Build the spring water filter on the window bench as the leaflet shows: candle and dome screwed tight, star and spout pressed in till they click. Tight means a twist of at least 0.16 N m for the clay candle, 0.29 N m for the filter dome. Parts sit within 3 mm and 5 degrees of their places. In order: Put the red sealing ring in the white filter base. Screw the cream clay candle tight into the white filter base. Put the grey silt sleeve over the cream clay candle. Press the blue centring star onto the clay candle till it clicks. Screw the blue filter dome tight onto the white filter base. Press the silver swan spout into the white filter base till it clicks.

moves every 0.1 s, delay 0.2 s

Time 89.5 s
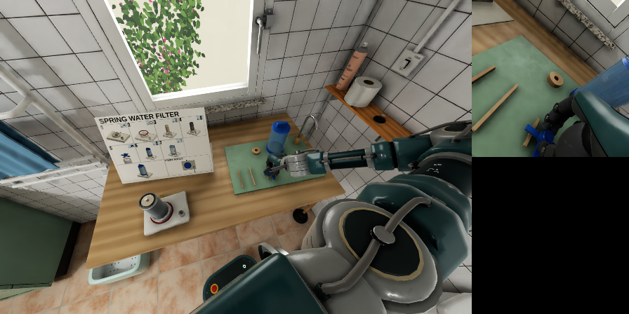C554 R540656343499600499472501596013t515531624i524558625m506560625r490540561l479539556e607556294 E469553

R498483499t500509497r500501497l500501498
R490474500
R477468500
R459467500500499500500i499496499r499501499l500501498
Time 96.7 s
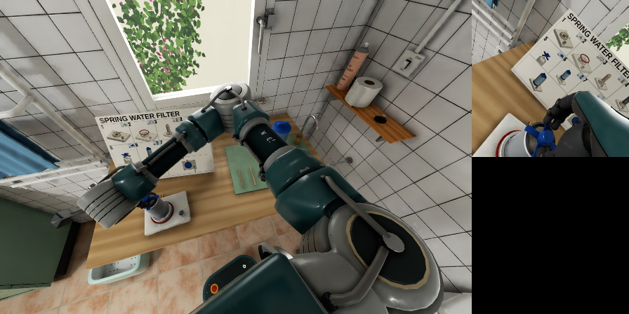C554 R427621296499600499459501591033t515522624i524571625m506571625r490540563l478540556e498559329 E469553

R539476525500493500500t500484500i500516500m500516500
R549483532500488500500t500482500i500517500m500517500
R552488535500483500500t500482500i500515500m500518500l501500501e588485513
R552492534500480500500t501485500i500517500m500518500e595487504
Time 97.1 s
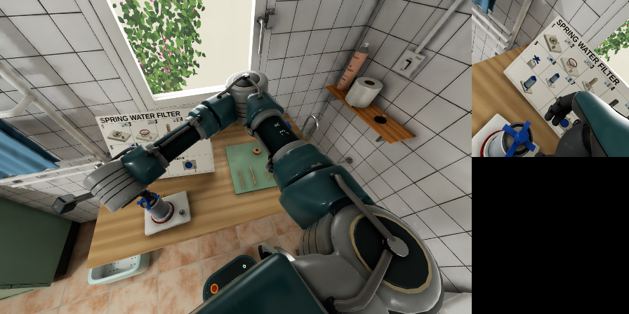C554 R435611302499600499455500589053t515513624i524581625m507581625r490540566l478540558e511554334 E469553

R550494533500478500500t501486498i500513499m500514500
R550497532500476500500l500499501
R550498533500476499500i500502499
R550498533500476499500
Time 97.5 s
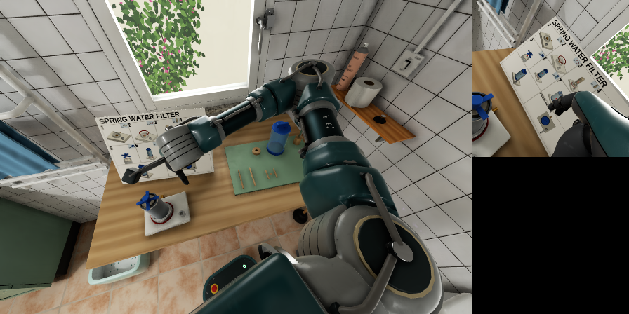C554 R455608316499600499433500574096t515492624i524603625m506603625r490540566l479540559e546550336 E469553

R550498534500476500500
R550499534500476500500
R550499534501476500500
R549499534501476500500
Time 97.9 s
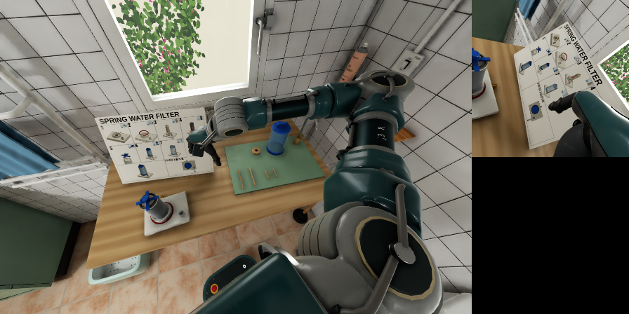C554 R475608330500600498412501548096t515487623i524601626m506606625r490540566l479539560e579551324 E469553

R550500534500476500500
R550500533500476500500
R550500532501475500500
R549500532501475500500
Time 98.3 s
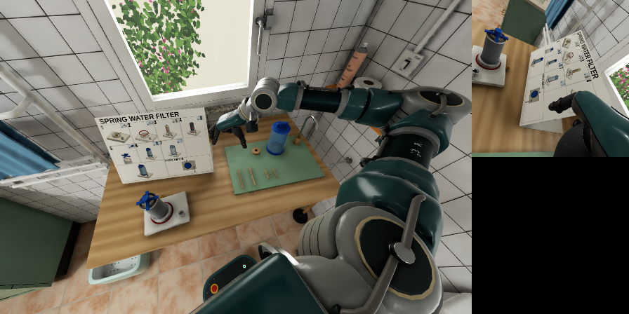C554 R495607345499600498402500517096t516487623i524601626m506606625r490540566l479539560e594553312 E469553

R549501533500475500500
R549501533500476499500
R550501533501476499500
R551501533501478499500
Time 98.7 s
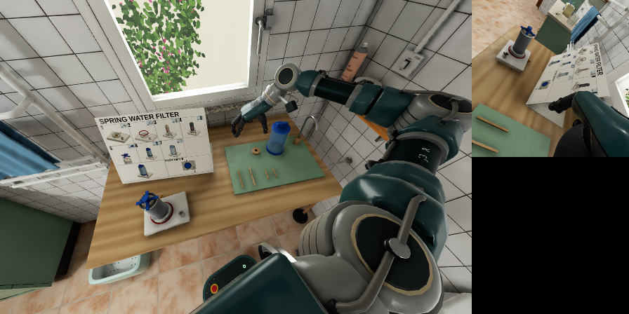C554 R515608359499600499401499484096t516487623i524601626m506606625r490540566l479539560e596554309 E469553

R551501533500481499500
R551502534500485499500
R544501529501490499500
R533501521501495498500
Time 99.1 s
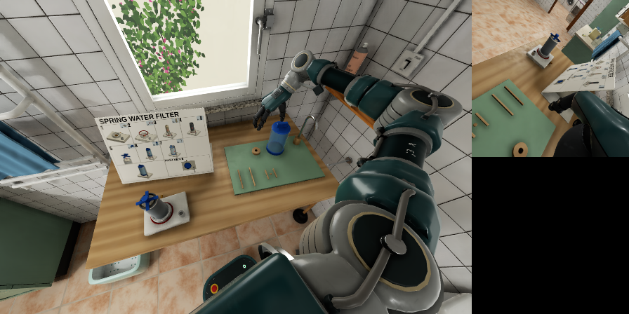C554 R536608373498600499410498456096t516487623i524601626m506606625r490540566l479539560e590554315 E469553

R520500511500498498500
R508500504
hold
hold
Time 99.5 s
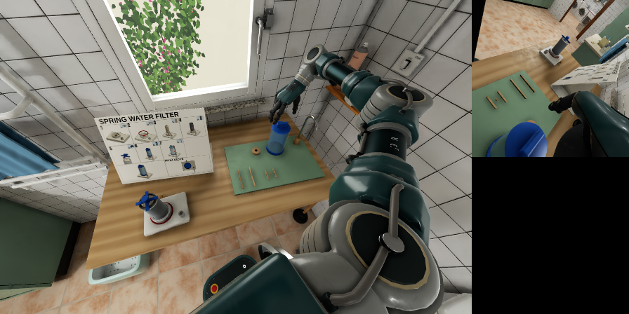C554 R550609383498600499415498448096t516487623i524601626m506606625r490540566l479539560e583555320 E469553

hold
hold
hold
hold
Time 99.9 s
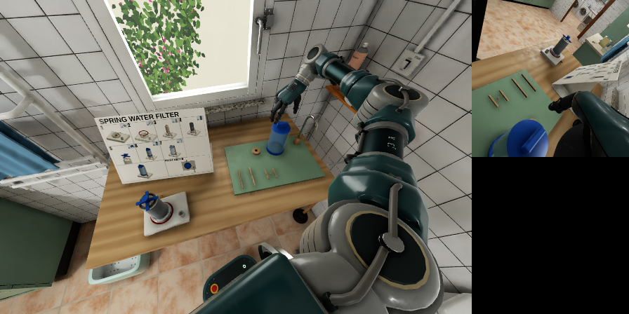C554 R550609384499600499415499448096t516487623i524601626m506606625r490540566l479539560e583555321 E469553

hold
R499499498
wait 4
Rr500500501
Ri499504498m499500500r500497508l501499503
Ri498504498r499505533l501499520
Rm498500500r496532553l498518543
Rr498567545l492552543
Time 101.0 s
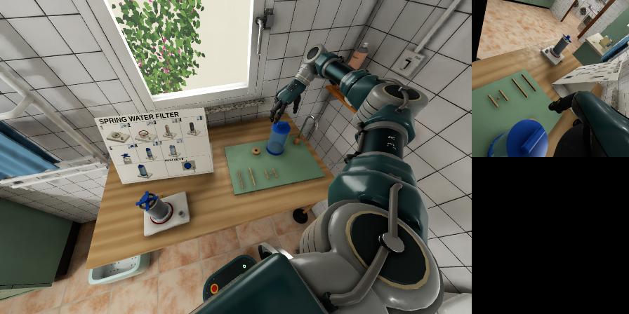C554 R550609384499600499415499448096t516487623i523602626m506606625r490538571l479538562e583555321 E469553

Rr498562522l491563522
Rl495543502
Rl500521493
Rl501508496
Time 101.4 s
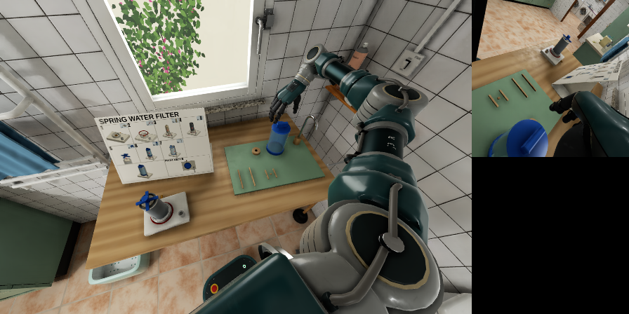C554 R550609384499600499415499448096t516487623i522601626m504606625r487601623l471592608e583555321 E469553

hold
Ri500504499
hold
hold
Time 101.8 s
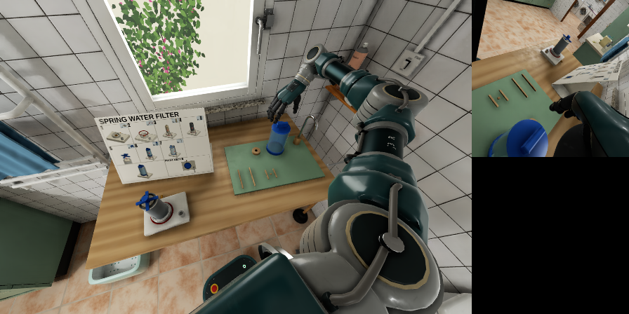C554 R550609384499600499415499448096t515487623i522602626m504606625r487606622l472604603e583555321 E469553

hold
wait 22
R500509497
R501520496
R501531496
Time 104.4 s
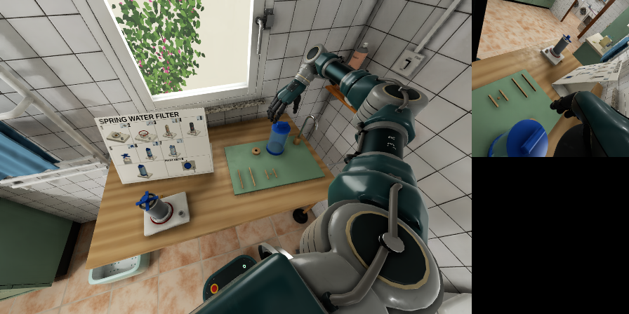C554 R550609384499600499415499448096t515487623i522605625m504606625r487606622l472604602e583555321 E469553

R501535497t500509502i499497501m500497500r500498499l500498501
R500531498t500511502i499491501m500492500r500492499l500494503
R499521498i500489500m500488500r500489500l500492504
R499510498t499506500i500496499m500495500r500495500
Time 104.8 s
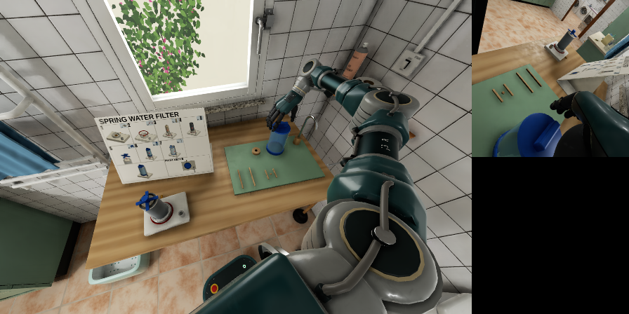C554 R551622383499600499415499448096t516491624i521603625m504605625r487604622l472603603e582559321 E469553

Rt499504500i500504500m500495500r500495500l500496502
Rt500505501i500496501m500499500r500495500
Rt501517501i500488501m500495500l500497501
Rt501528500i500482501m500492500
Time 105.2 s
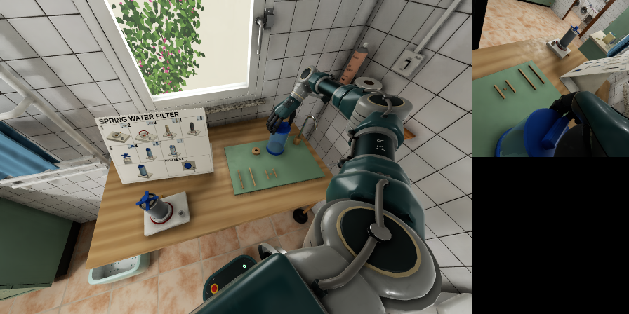C554 R551626383499600499415499448083t515499624i521599625m504596625r487595622l472595607e581561321 E469553

Rt501532499i499483501m500491500
Rt501531498i499482501m500490500r500498500l500499501
Rt501528499i499483501
hold
Rt501527499m500491500
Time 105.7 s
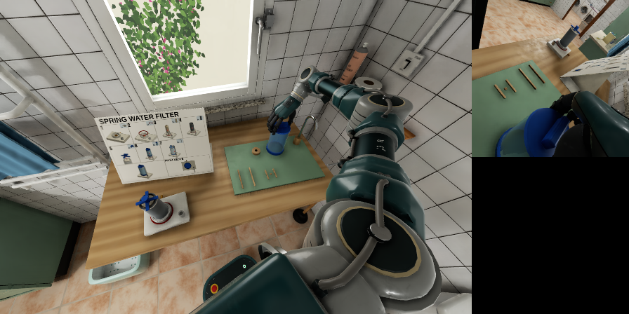C554 R551626383500600499415499448078t515502625i521596625m504595625r487591622l472593608e581561321 E469553

hold
hold
R499498497t500527499
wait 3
R499491497
R496483496500499500500
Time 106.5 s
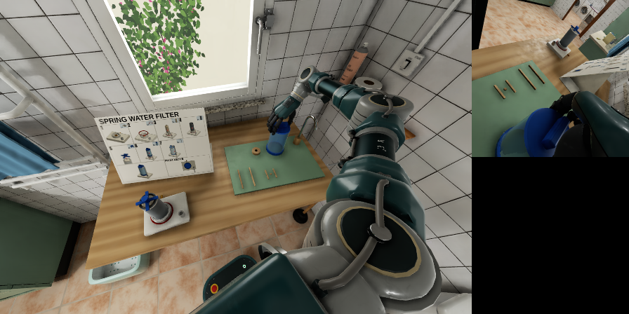C554 R551626383500600499415499448078t515502625i521596625m504595625r487590622l472592608e582561321 E469553

R489472491500498500500
R479466484500496500500
R467463476500493500500e509487494
R458465470500490500500
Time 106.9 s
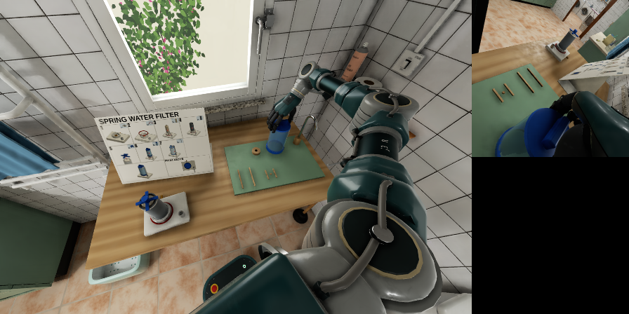C554 R549621382500600499415499447078t515502625i521596625m504595625r487590622l472592608e583559320 E469553

R453469467500486500500
R452473466500483500500
R451477465499480500500
R451478465499480501500e484496513
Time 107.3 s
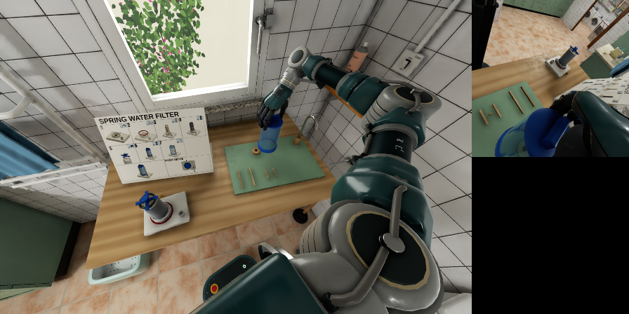C554 R534607372500600500423500436078t515502625i521596625m504595625r487590622l472592608e586555318 E469553

R450480465499480501500e480495514
R450481465500480501500e476494515
R450482464500480500500e472494517
R450483464500480500500e469495517
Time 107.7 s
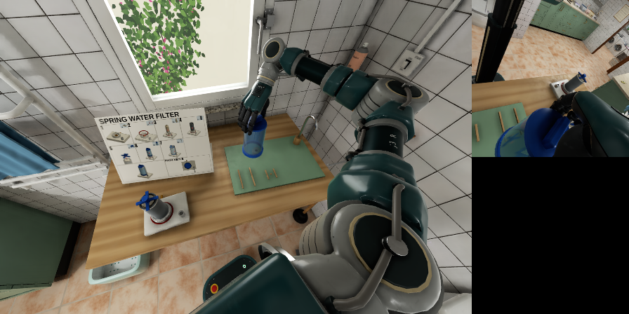C554 R515598358500600499444499417078t515502625i521596625m504595625r487590622l472592608e581553322 E469553

R450484464500480500500e464496518
R450484464500480500500e458494518
R450485464500480500500e454493517
R450486464500481500500e450493515
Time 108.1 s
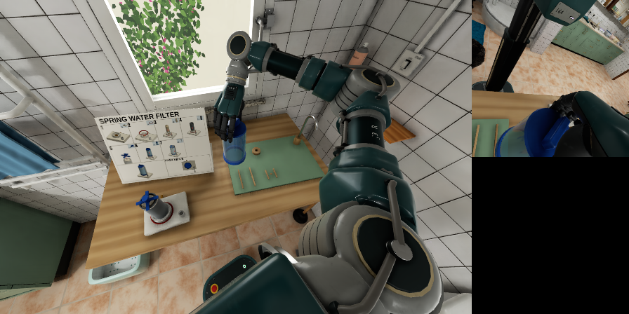C554 R495592344500600499469499405078t515502625i521596625m504595625r487590622l472592608e568551329 E469553

R449486464499481501500e448492512
R449487464499480500500
R449487464500480500500
R449488464500480500500e438494501
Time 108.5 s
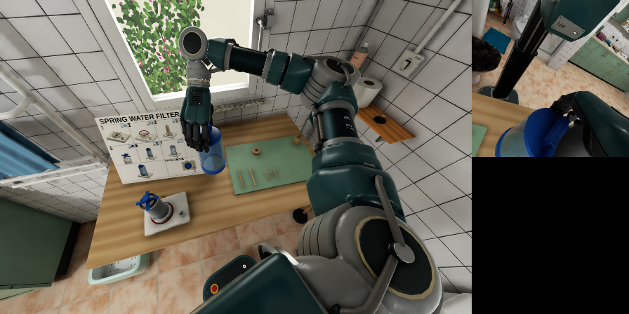C554 R475586330501600499496499400078t515502625i521596625m504596625r487590622l472592608e549548335 E469553

R450489464500481501500e438491496
R449489463500481501500e438492491
R449491463500483501500e437494486
R448492463500486500500e438494481
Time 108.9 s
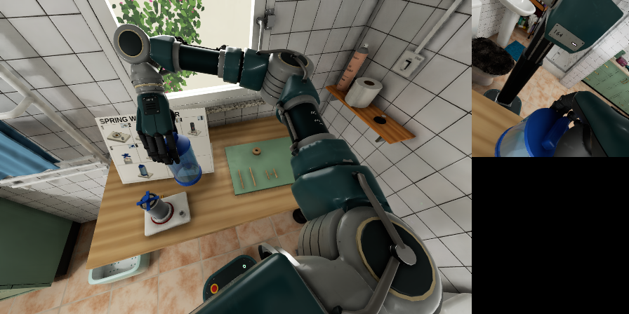C554 R455582316501600499524498403078t515502625i521596625m504595625r487590622l472592608e524545336 E469553

R453495466501490500500e446495479
R460497470501494500500t501526499i498482501m501490500e455496479
R472502479e468500484
R482504487500499501500e482503490
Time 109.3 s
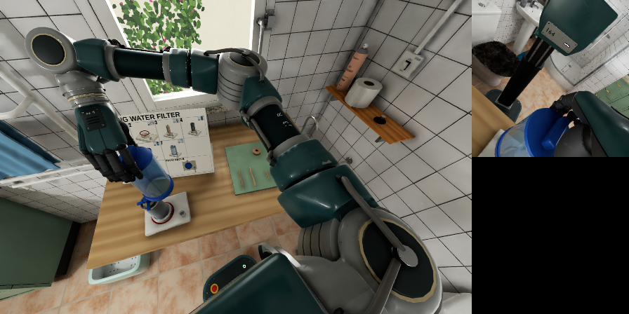C554 R436579302501600499543498410078t515502625i521596625m504596625r487590622l472592608e500542329 E469553

R492504494e490501495
Re496500498
hold
hold
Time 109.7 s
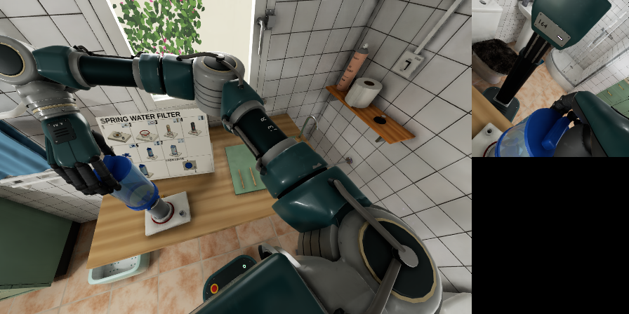C554 R427580296501600499546499411078t515502625i520596625m504595625r487590622l472592608e491542324 E469553

hold
hold
hold
R501500499
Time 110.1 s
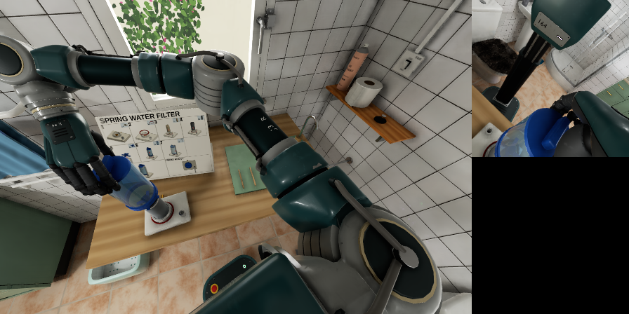C554 R427580296500600499546499411078t515502625i520596625m504595625r487590622l472592608e491542324 E469553

hold
hold
hold
R500508499500495500500
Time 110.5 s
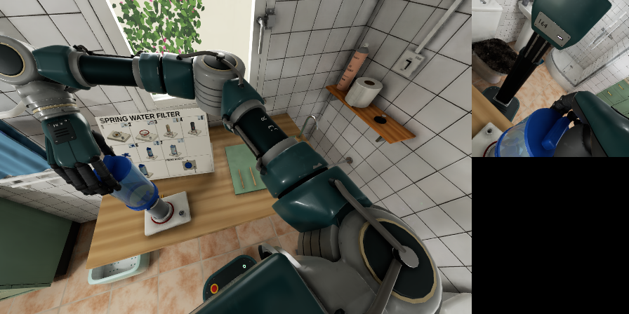C554 R427580296500600499546499411078t515502625i520596625m504595625r487590622l472592608e491542324 E469553

R501517500500490501500
R500526500500485501500e492506496
R500530499500483501500e491504495
R499532498500482500500e488508493
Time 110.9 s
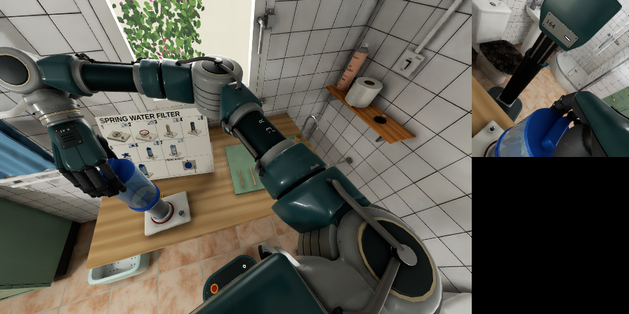C554 R427585296499600499553499415078t515502625i520596625m504595625r487590622l472592608e490544324 E469553

R500533498500481500500e486518493
R499534499500481500500
R500533499500481500500t500526499i499482501
R500533498501482500500
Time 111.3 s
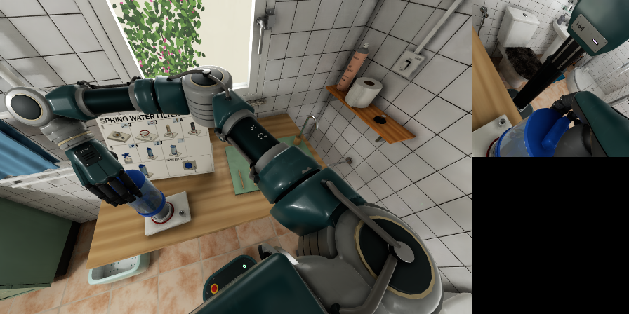C554 R427598296499600498573499432078t515502625i520596625m504595625r487590622l472592608e486548322 E469553

R500532498501482500500
R500528498500484500500
R500522499500487500500
R501512499500492500500
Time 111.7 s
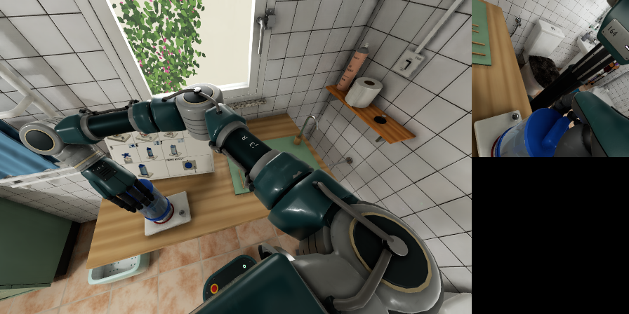C554 R427612296499600498588500453078t515502625i521596625m504595625r487590622l472592608e482555319 E469553

R501504499
hold
hold
hold
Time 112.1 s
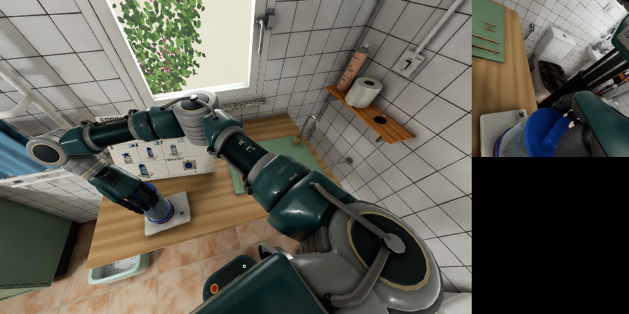C554 R427616296500600498592500461078t514502625i521596625m504595625r487590622l472592608e481558317 E469553

R500500499
R500502499e499498499
R500503499501500500500
R500504499
R500504498
R500505498
